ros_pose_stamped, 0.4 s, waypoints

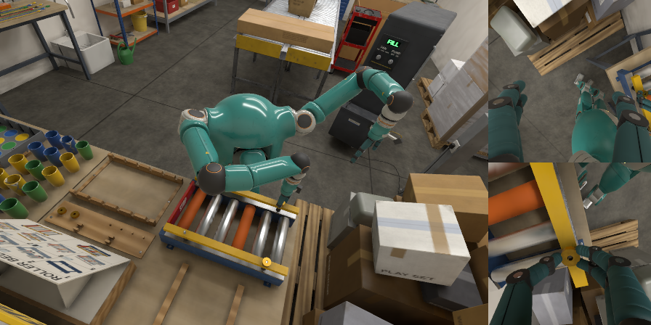R 319 95 146, 2 -2 -100, -72 70 -2, 19, tips 0 -19 145, 12 17 146, -12 17 146. L 253 418 337, 0 0 -100, 45 -89 0, 126, tips 0 75 145, 12 -74 147, -12 -74 147. Base. Camera 769 -264 930, -64 23 -73, 21 97 12
right_pose: {position: {x: 0.3186, y: 0.0948, z: 0.1460}, orientation: {x: -0.389, y: 0.921, z: -0.010, w: 0.004}}
right_gripper: {position: 0.0187}
right_thumb: {thumb_x: 0.0000, thumb_y: -0.0191, thumb_z: 0.1450}
right_index: {index_x: 0.0115, index_y: 0.0168, index_z: 0.1456}
right_middle: {middle_x: -0.0115, middle_y: 0.0166, middle_z: 0.1460}
left_pose: {position: {x: 0.2532, y: 0.4178, z: 0.3372}, orientation: {x: 0.973, y: 0.230, z: 0.000, w: 0.001}}
left_gripper: {position: 0.1261}
left_thumb: {thumb_x: 0.0000, thumb_y: 0.0751, thumb_z: 0.1454}
left_index: {index_x: 0.0115, index_y: -0.0741, index_z: 0.1465}
left_middle: {middle_x: -0.0115, middle_y: -0.0741, middle_z: 0.1465}
base: {forward: 0.0000, left: 0.0000, turn_left: 0.000}

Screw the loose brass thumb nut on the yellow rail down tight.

right_pose: {position: {x: 0.3180, y: 0.0956, z: 0.1470}, orientation: {x: -0.237, y: 0.971, z: -0.011, w: 0.004}}
right_gripper: {position: 0.0223}
right_thumb: {thumb_x: 0.0000, thumb_y: -0.0214, thumb_z: 0.1453}
right_index: {index_x: 0.0115, index_y: 0.0195, index_z: 0.1458}
right_middle: {middle_x: -0.0115, middle_y: 0.0193, middle_z: 0.1460}
left_pose: {position: {x: 0.2532, y: 0.4180, z: 0.3371}, orientation: {x: 0.973, y: 0.230, z: 0.000, w: 0.001}}
base: {forward: -0.0001, left: 0.0000, turn_left: 0.000}
